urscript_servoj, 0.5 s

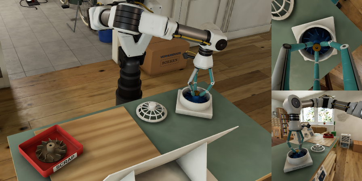R joints 119 5 -109 93 -68 73 159, 445 137 78, 0 0 -100, -20 98 0, 26, tips 0 -19 199, 17 10 199, -17 10 200. Torso joints 259. Camera 1292 -591 826, -73 36 -58, 40 91 6
servoj([2.0721, 0.0946, -1.9003, 1.6151, -1.1937, 1.2807, 2.7759])
rq_move(217)
set_thumb([0.000, -0.019, 0.199])
set_index([0.017, 0.010, 0.199])
set_middle([-0.017, 0.010, 0.200])
set_torso([0.259])

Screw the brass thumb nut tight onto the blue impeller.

servoj([2.0075, 0.1082, -1.8239, 1.6110, -1.2653, 1.3494, 2.0332])
rq_move(201)
set_thumb([0.000, -0.024, 0.199])
set_index([0.021, 0.012, 0.199])
set_middle([-0.022, 0.013, 0.200])
